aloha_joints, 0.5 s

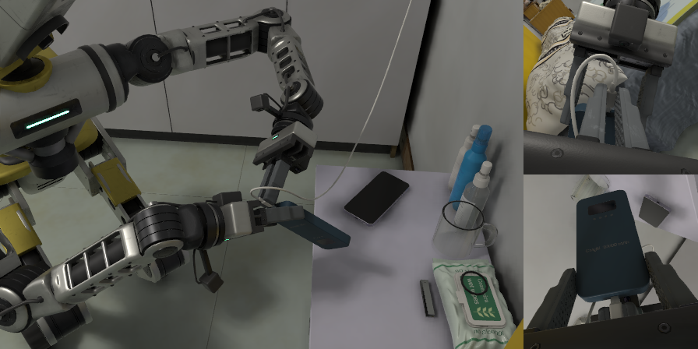R joints 49 -9 -41 86 -122 61 108, 471 217 186, 19 92 -34, -69 -12 -72, 68. L joints 32 86 -32 120 -38 30 -107, 443 210 213, 52 -82 -26, -65 -18 -73, 10. Torso joints 26. Camera 882 -153 788, -57 46 -68, 63 78 -1
[0.554, 1.493, -0.558, 2.101, -0.671, 0.520, -1.871, 0.09, 0.860, -0.150, -0.711, 1.502, -2.134, 1.056, 1.886, 0.62, 0.026]

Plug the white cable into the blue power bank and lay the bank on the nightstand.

[0.534, 1.495, -0.557, 2.087, -0.649, 0.512, -1.915, 0.00, 0.856, -0.146, -0.709, 1.510, -2.128, 1.056, 1.882, 0.52, 0.026]
